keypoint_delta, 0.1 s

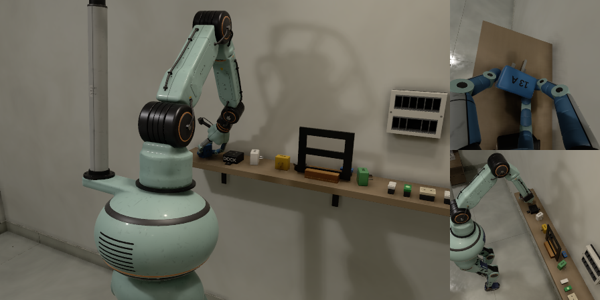R -69 499 1583, -38 76 52, 76 -7 65, 40, tips 0 -52 146, 11 10 147, -12 10 147. Base. Camera 533, 0 30 95, 100 1 0

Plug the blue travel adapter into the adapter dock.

R502483501508502499484506482t500528495i499485496m503483495 B500500500
